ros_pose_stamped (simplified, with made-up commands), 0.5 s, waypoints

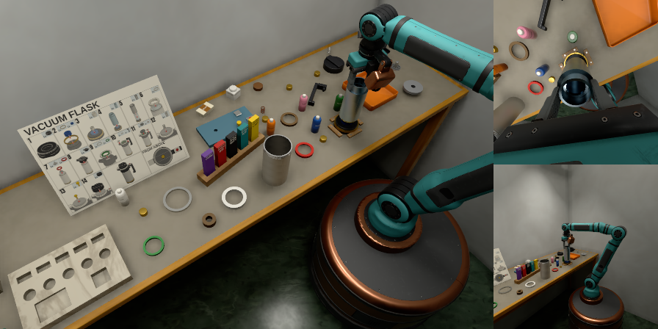R 366 74 204, 0 0 -100, -15 -99 0, 55. Camera -294 839 1017, 53 -28 -80, -46 -89 1
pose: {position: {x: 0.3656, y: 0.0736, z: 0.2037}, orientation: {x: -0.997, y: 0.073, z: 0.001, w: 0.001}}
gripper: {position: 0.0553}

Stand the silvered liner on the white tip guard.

pose: {position: {x: 0.3662, y: 0.0740, z: 0.1912}, orientation: {x: -0.997, y: 0.074, z: 0.001, w: 0.000}}
gripper: {position: 0.0498}
